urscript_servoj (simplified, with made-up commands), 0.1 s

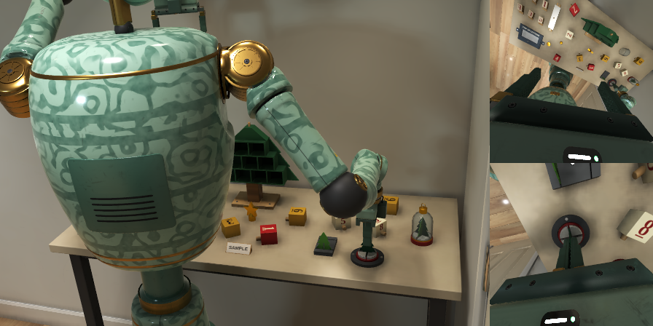R joints -34 31 27 104 71 -97 -61, 170 -502 855, 1 1 -100, 97 -26 1, 1. L joints 128 1 -99 73 164 -114 108, 410 -42 1358, 0 0 -100, 0 -100 0, 110. Torso joints 474. Base. Camera -1073 -317 1633, 91 8 -40, 5 -99 -8
right: servoj([-0.5963, 0.5435, 0.4753, 1.8230, 1.2329, -1.6863, -1.0579])
right: rq_move(252)
left: servoj([2.2303, 0.0219, -1.7263, 1.2790, 2.8636, -1.9966, 1.8877])
left: rq_move(0)
set_torso([0.474])
set_base([0.000, 0.000, 0.0000])

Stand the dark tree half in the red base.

right: servoj([-0.5947, 0.5439, 0.4742, 1.8211, 1.2326, -1.6863, -1.0581])
right: rq_move(212)
set_base([0.000, 0.000, 0.0002])
